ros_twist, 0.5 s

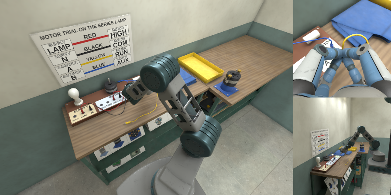R 628 -182 112, 64 -53 -56, -76 -29 -58, 4, tips 0 -9 155, 10 0 155, 0 14 157, -12 0 157. Base. Camera 11 129 750, 60 -29 -74, -44 -90 0

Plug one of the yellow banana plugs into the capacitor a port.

twist: {linear: {x: 0.063, y: 0.048, z: -0.012}, angular: {x: -0.17, y: -0.28, z: 0.60}}
gripper: {position: 0.000}
thumb: {thumb_x: 0.000, thumb_y: 0.009, thumb_z: -0.005}
index: {index_x: -0.012, index_y: 0.000, index_z: -0.009}
middle: {middle_x: 0.000, middle_y: -0.013, middle_z: -0.009}
ring: {ring_x: 0.012, ring_y: 0.000, ring_z: -0.008}
cmd_vel: {linear: {x: 0.000, y: 0.000}, angular: {z: 0.000}}
